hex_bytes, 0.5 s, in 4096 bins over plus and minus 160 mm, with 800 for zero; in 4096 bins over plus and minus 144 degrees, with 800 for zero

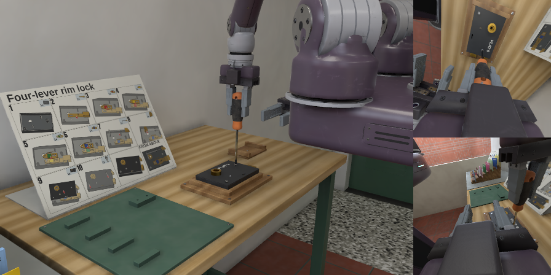R 179 245 1003, -73 11 -67, -68 -3 73, 50. L 88 240 1050, -1 100 -1, -86 0 51, 32. Base. Camera 424, 0 29 96, 100 -1 0

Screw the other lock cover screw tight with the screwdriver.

80080080080080080077C8108018018007F9B38C4B800800800
